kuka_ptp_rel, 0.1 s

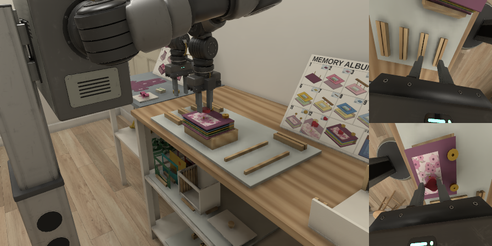R joints 100 5 -110 107 -68 4 -78, 443 -38 136, 0 1 -100, 100 -1 0, 31. L joints 100 24 -112 111 -70 2 86, 479 173 133, 0 0 -100, -100 -1 0, 36. Torso joints 784. Base. Camera -115 -812 512, 47 78 -41, 84 -54 -5

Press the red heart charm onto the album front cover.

R: PTP_REL {A1 -0.43, A2 -0.25, A3 -0.17, A4 -0.24, A5 0.13, A6 -0.40, A7 0.24}
R: GRIP(0.5)
L: PTP_REL {A1 0.00, A2 0.04, A3 0.00, A4 0.07, A5 0.01, A6 -0.04, A7 0.02}
